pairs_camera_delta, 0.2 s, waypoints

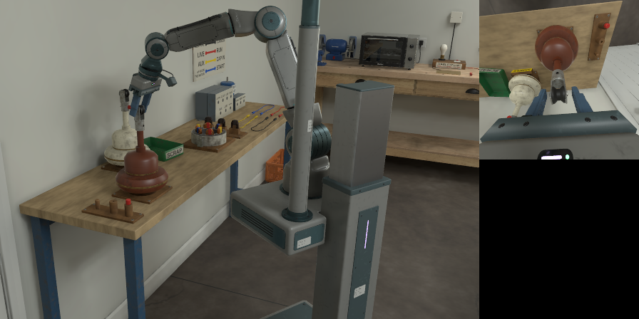R -329 -159 1574, -34 84 42, -38 29 -88, 50. Base. Camera 667, 2 -94 -33

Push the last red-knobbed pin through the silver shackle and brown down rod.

position x=+9 y=-22 z=-11 | base forward=+0 left=+0 turn_left=+0.0
